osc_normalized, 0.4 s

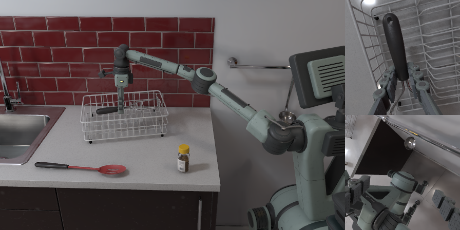R 346 -269 358, 14 52 -84, 17 -85 -50, 116. L 450 749 129, 0 9 -100, 100 3 0, 21. Camera -880 730 765, 88 -13 -45, -15 -99 0

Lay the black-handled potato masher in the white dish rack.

[0.000, 0.000, 0.000, 0.000, 0.000, 0.000, -1.00, 0.020, 0.029, -0.380, 0.000, 0.000, 0.000, 1.00]
